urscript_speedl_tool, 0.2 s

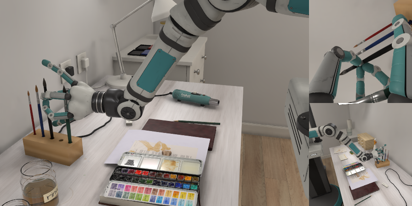R -306 336 839, -98 2 20, -20 3 -98, 7, tips 0 -11 133, 94 -31 143, 7 9 133, -7 9 134, -95 -31 143. Camera 519, 0 38 92, 100 0 0

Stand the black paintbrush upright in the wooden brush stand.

speedl(in_tool([-0.011, 0.005, -0.016, 0.00, 0.00, 0.00]), a=5)
rq_move(242)
set_thumb([0.000, -0.005, 0.003])
set_index([0.000, 0.000, 0.000])
set_middle([0.003, 0.005, 0.003])
set_ring([-0.002, 0.005, 0.002])
set_little([0.000, 0.000, 0.000])
